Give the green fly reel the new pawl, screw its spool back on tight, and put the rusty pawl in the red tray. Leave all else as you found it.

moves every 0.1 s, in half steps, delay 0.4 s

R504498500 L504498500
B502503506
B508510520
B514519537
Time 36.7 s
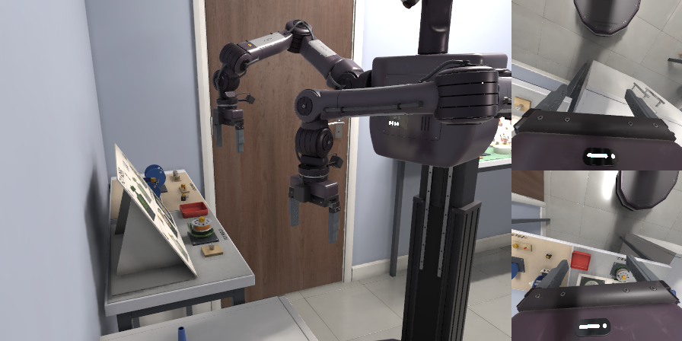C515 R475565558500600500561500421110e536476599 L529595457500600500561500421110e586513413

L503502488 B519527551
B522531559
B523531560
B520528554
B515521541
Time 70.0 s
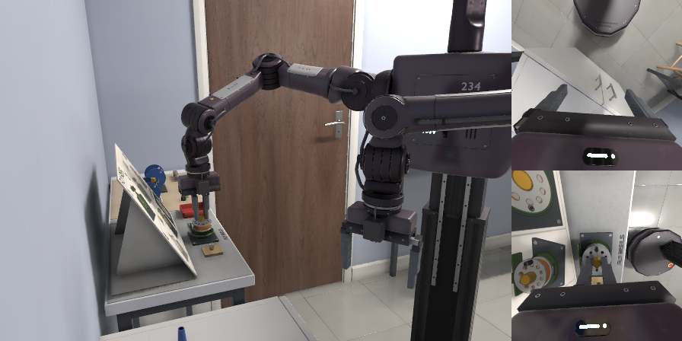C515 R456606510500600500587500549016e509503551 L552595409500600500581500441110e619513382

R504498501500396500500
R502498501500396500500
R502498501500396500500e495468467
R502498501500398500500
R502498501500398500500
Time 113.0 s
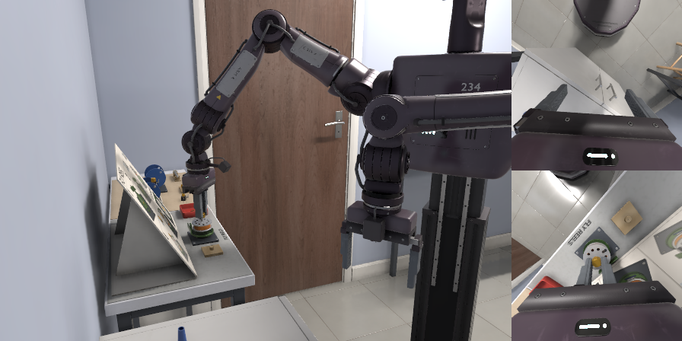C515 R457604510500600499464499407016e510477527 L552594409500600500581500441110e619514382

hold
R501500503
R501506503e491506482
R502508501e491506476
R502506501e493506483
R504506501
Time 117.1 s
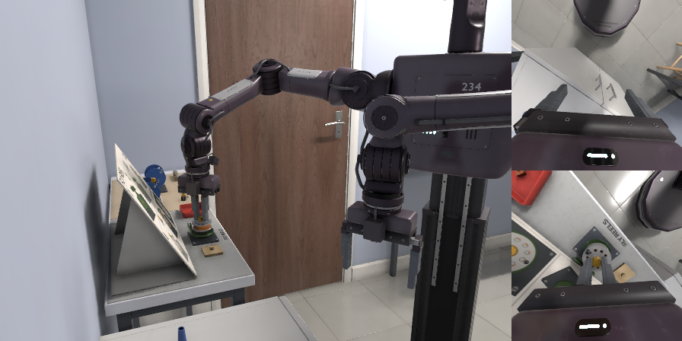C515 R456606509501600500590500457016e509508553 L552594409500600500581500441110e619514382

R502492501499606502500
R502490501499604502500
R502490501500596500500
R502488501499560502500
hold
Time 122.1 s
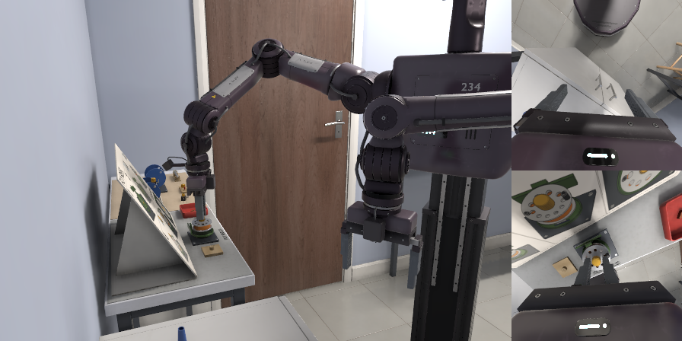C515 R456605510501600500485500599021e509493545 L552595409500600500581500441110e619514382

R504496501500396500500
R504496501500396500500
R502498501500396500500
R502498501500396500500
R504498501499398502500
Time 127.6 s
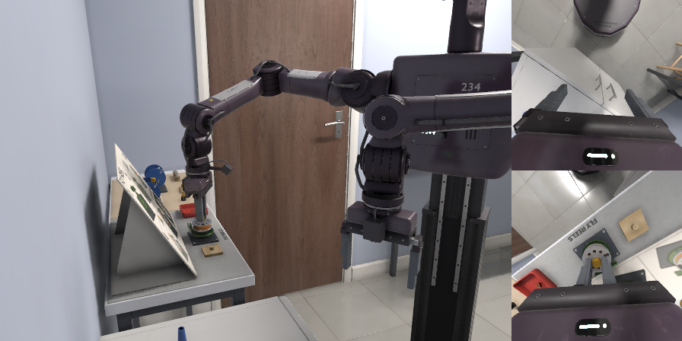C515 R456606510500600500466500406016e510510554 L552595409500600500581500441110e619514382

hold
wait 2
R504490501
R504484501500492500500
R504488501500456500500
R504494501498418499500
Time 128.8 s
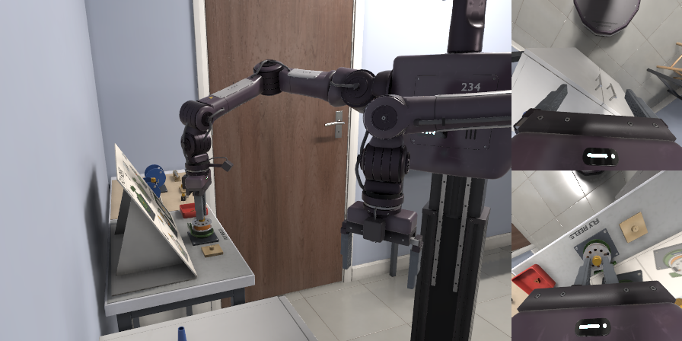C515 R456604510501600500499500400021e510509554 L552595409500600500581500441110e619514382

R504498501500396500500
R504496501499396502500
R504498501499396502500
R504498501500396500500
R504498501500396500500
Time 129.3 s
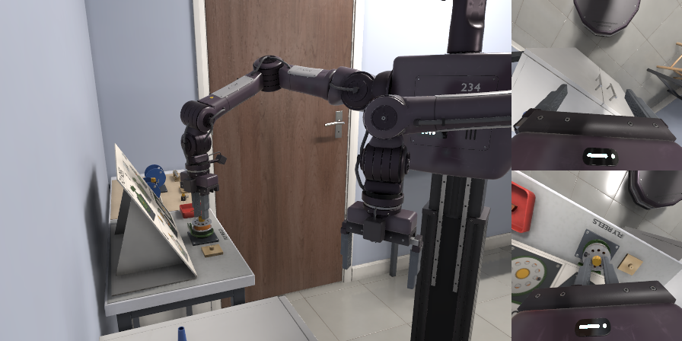C515 R456605510501600500584500445021e510505553 L552595409500600500581500441110e619514382

R504496501500396500500
R506498502500396500500
R504498501500396500500
R504496501500396500500
R503496503497396501500
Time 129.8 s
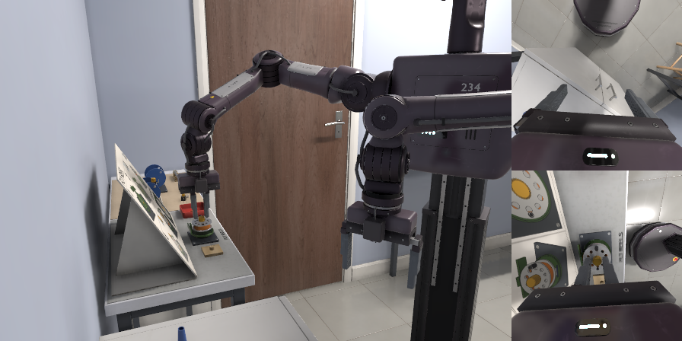C515 R456605510500600500591500541021e510502551 L552594409500600500581500441110e619514382

R504498501497396501500
R504498501500396500500
R504496501500396500500e495470469
R504496501500398500500
R504498501500396500500
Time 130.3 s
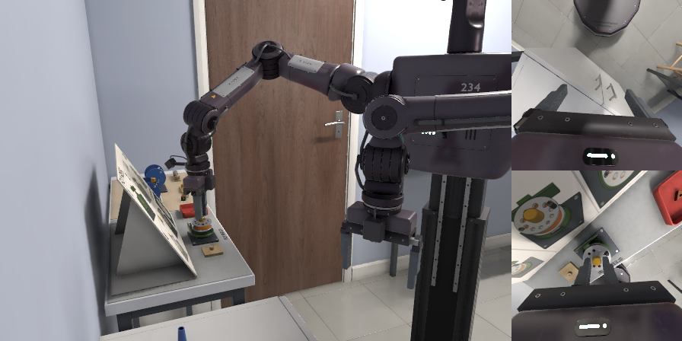C515 R456604510500600500515500599021e509496548 L552595409500600500581500441110e619514382

R504498501498396499500
R504496501497396501500
R504496501499396502500
R504498501500398500500
R504498501500396500500
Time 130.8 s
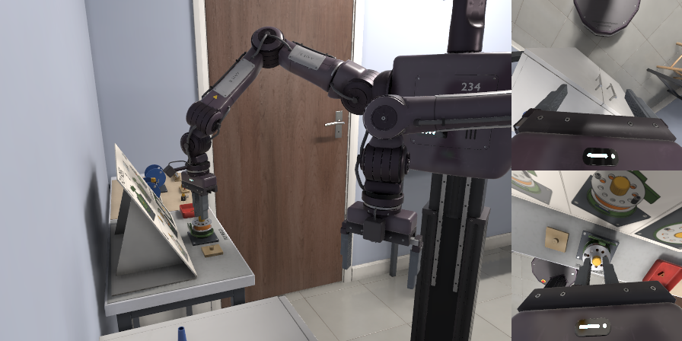C515 R456605510501600500419500559021e509485538 L552595409500600500581500441110e619514382

R501498503500396500500
R502496501500396500500
R504496501500398500500
R504498501498396499500
R504500501498404499500
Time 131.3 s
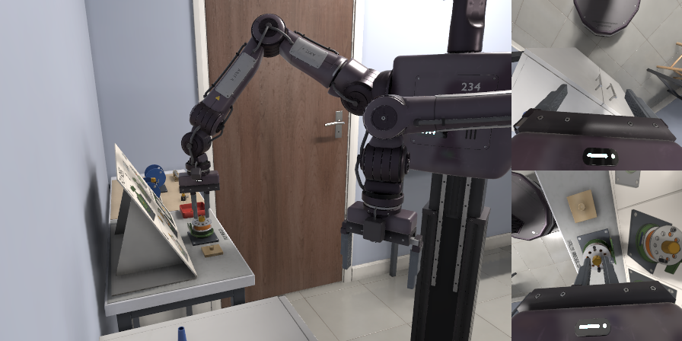C515 R456605510500600500407500463021e509479528 L552595409500600500581500441110e619514382

R502504501500440500500
R502510501
R502506501499498502500
hold
hold
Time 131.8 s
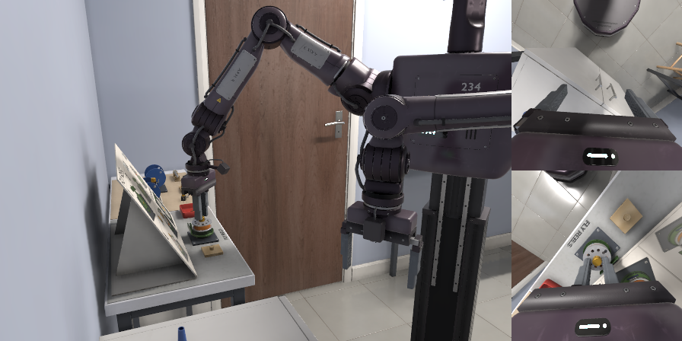C515 R457605510501600500466500406021e509476517 L552594409500600500581500441110e619514382

R504496501500500500479
hold
R502498501
hold
hold
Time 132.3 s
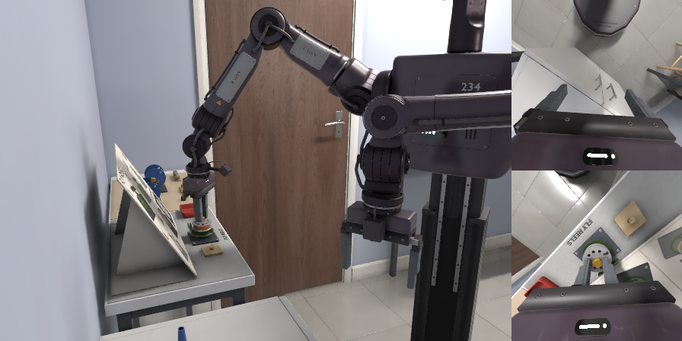C515 R457606510500600500468500405021e508477517 L552594409500600500581500441110e619514382

hold
R504498501500508500500
R504498501500546500500
R504498501500584500500
R504498501500600500500
R504498501500604500500
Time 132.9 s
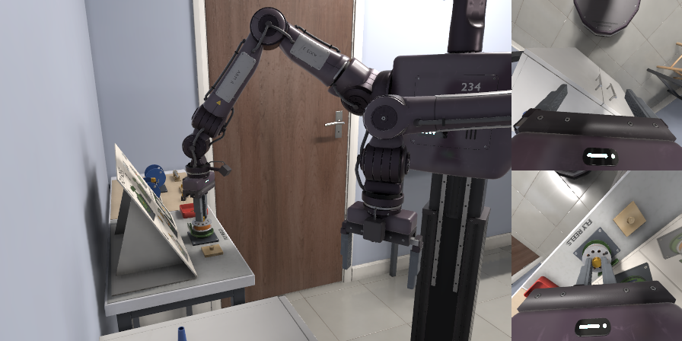C515 R456606510500600500468500405016e508477517 L552595409500600500581500441110e619514382

R504498501500604500500
R504498501500604500500
R504498501500604500500
R504498501500604500500
R504498501500604500500
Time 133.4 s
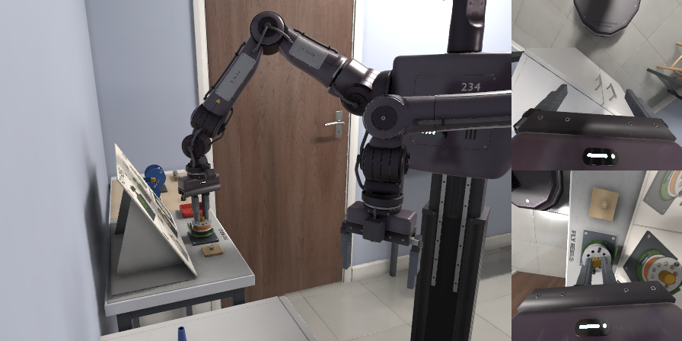C515 R456606510500600500412500452016e508479527 L552595409500600500581500441110e619514382

R504498501500604500500
R504498501500602500500
R504498501500602500500
R504498501500604500500
R504498501498604499500
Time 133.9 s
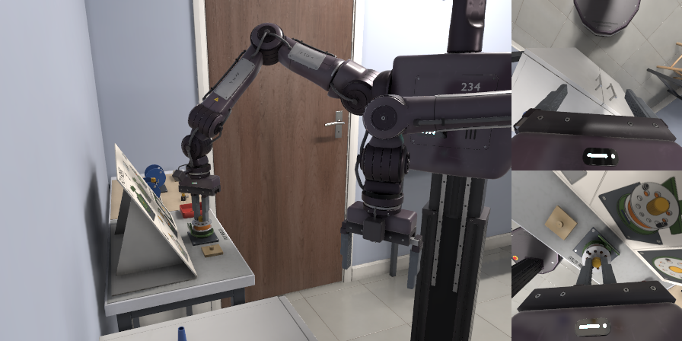C515 R456606510500600500412500548016e509486538 L552595409500600500581500441110e619514382

R504498501498604499500
R504498501500604500500
R504498501500604500500
R504498501500604500500
R504498501500604500500
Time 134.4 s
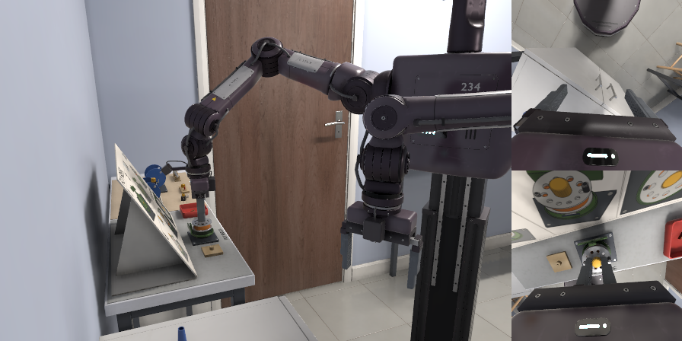C515 R456606510500600500492500600016e509494546 L552595409500600500581500441110e619514382

R504498501500604500500
R504498501500604500500
R504498501500604500500
R504498501500604500500
R504498501500604500500
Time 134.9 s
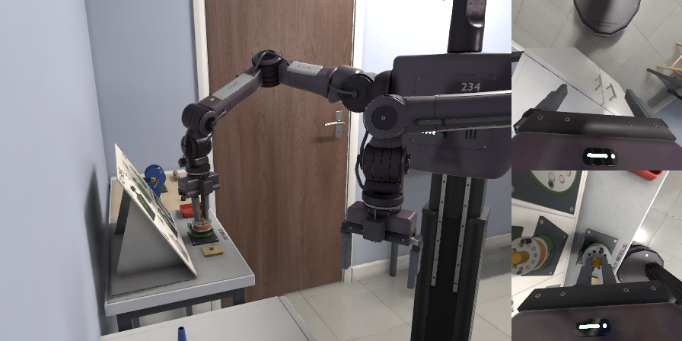C515 R456606510500600500579500561016e509502551 L552594409500600500581500441110e619514382

R504498501502604501500
R504498501502604501500
R504498501500604500500
R504498501500604500500
R504498501500604500500
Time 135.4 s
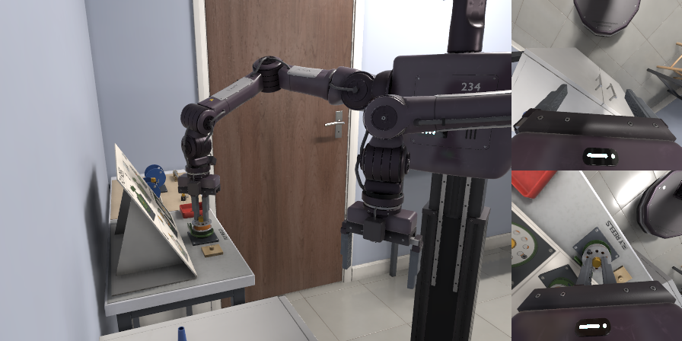C515 R456606510500600500594500466016e510506553 L552595409500600500581500441110e619514382

R504498501499604502500
R504498501500604500500
R504498501500596500510
R504498501500560500505
hold
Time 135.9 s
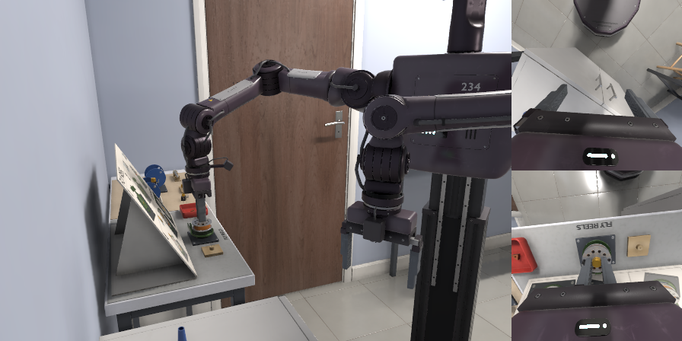C515 R456606510501600500522500403016e510509553 L552595409500600500581500441110e619514382

hold
hold
hold
hold
hold
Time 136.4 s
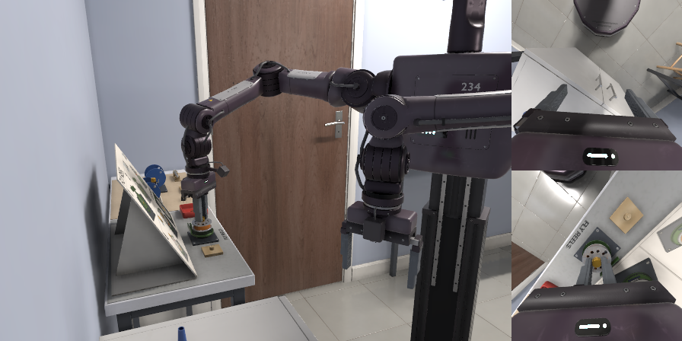C515 R456607510501600500458500409016e510509554 L552594409500600500581500441110e619514382

R504490501
R504484501500494500500
R504486501499456502500
R504494501499416502500
R504498501500400500500
R503498503500398500500
R504498501500396500500
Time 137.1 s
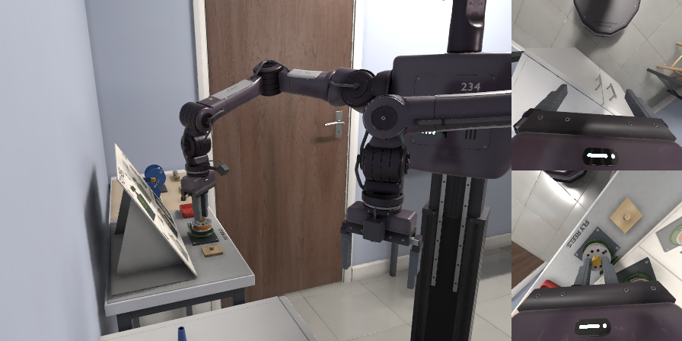C515 R456605510501600500460500409021e510509554 L552595409500600500581500441110e619514382

R504498501500396500500
R504496501499396502500
R504496501499396502500e498488493
R506498502500396500500
R506498502500396500500
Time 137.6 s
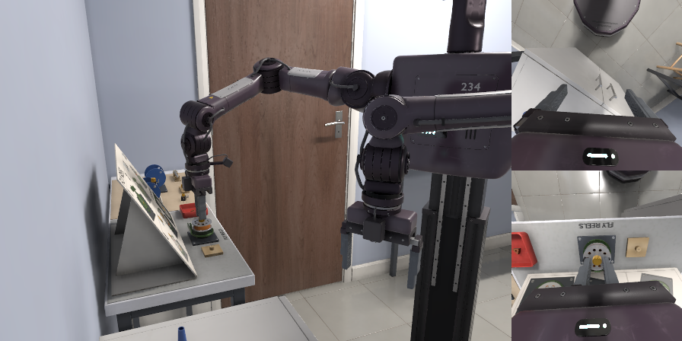C515 R456605510501600500547500412021e510507553 L552595409500600500581500441110e619514382

R504498501499396502500
R504498501499396502500
R504496501500396500500
R504496501500396500500
R503498503500396500500
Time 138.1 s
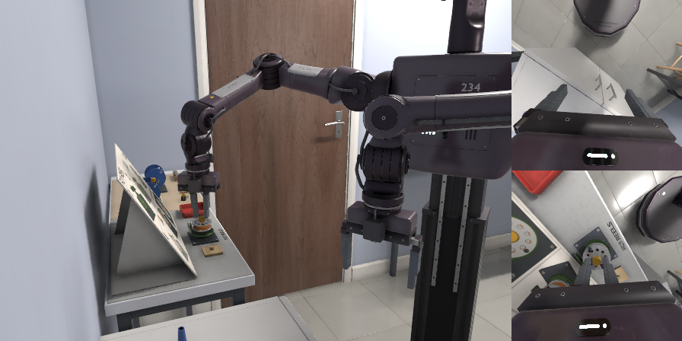C515 R456605510501600500600499492021e510503552 L552594409500600500581500441110e619514382

R504498501500396500500e496474480
R504496501499396502500
R504496501500396500500
R504498501500396500500
R504498501498396499500
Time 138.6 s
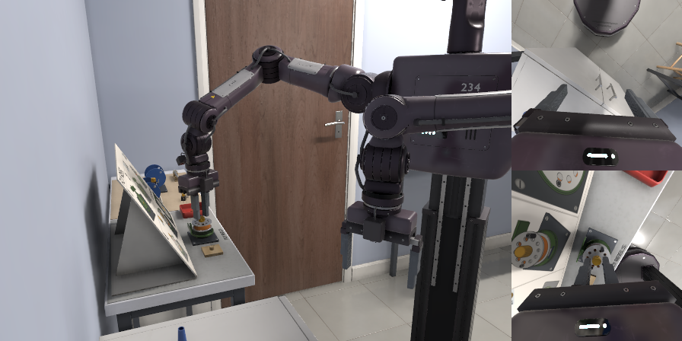C515 R456605510500600500552500585021e509496548 L552594409500600500581500441110e619514382

R504498501498396499500
R504496501499396502500
R504496501499398502500
R504496501500398500500
R504498501500396500500
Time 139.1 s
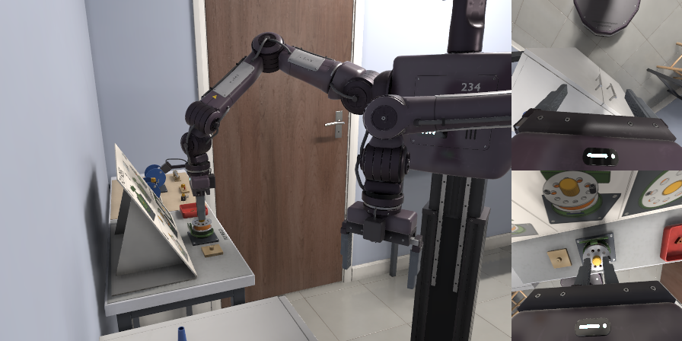C515 R456605510500600500466500594021e509490543 L552595409500600500581500441110e619514382

R502498501500396500500
R502498501500396500500
R504498501498396499500
R504496501498398499500e497484449
R502496501500396500500
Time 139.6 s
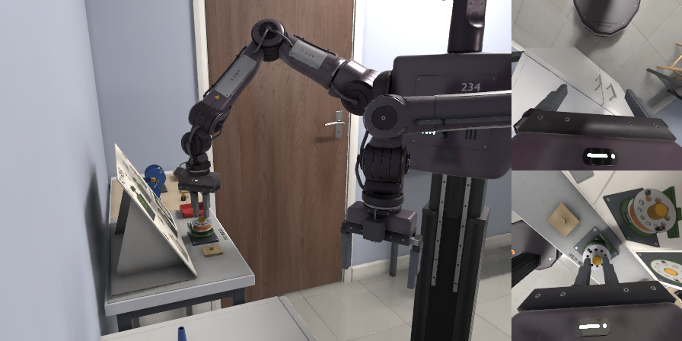C515 R456605510500600500403500522021e509482534 L552595409500600500581500441110e619514382

R504498501500396500500
R504500501500404500500
R501504503500442500500
R502510501500480500500
R502508501
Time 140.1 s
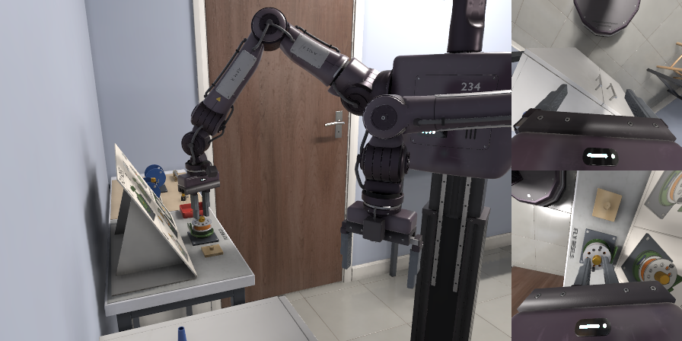C515 R456604510500600500429500430021e509476521 L552594409500600500581500441110e619513382

hold
hold
R504496501499502502479
hold
R504498501500500500500
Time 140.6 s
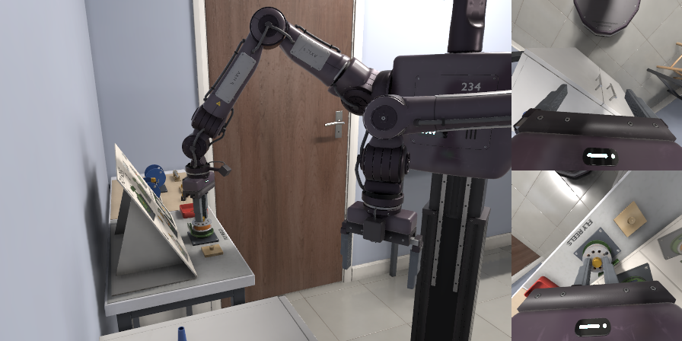C515 R456607510501600500468501405021e508477515 L552595409500600500581500441110e619513382

hold
hold
hold
R504498501500508500500
R504498501500544500500
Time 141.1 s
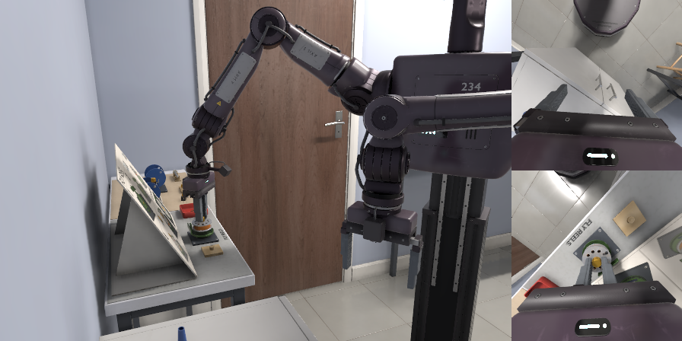C515 R456606510500600500467500406016e508476515 L552594409500600500581500441110e619513382

R504500501500582500500
R504498501500600500500
R504498501500604500500
R504498501500604500500
R504500501500604500500
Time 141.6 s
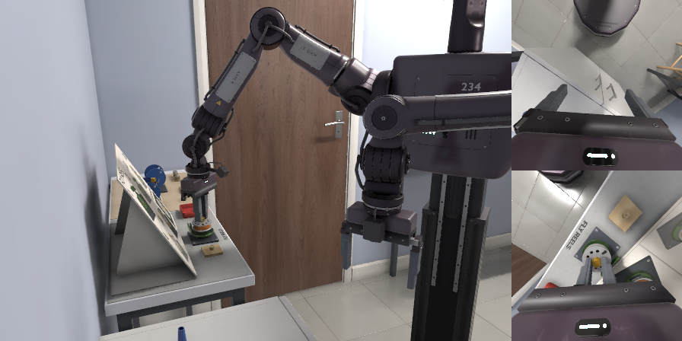C515 R456606510500600500446500416016e508477517 L552595409500600500581500441110e619513382

R504498501500604500500
R504498501500602500500
R504498501500602500500
R504500501500604500500
R504498501500604500500
